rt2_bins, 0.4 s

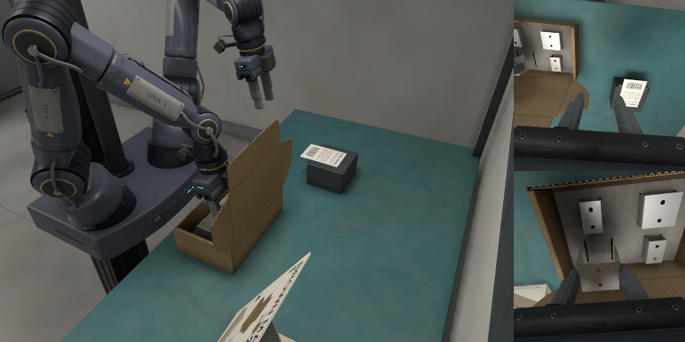R 383 -48 112, 20 -1 -98, 0 100 -1, 53. L 345 200 279, 21 0 -98, 0 100 0, 42. Base. Camera 794 -590 724, -42 69 -59, 87 50 -4

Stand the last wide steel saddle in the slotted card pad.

0 135 127 100 128 127 128 154 128 128 128 128 128 128 157 128 128 128
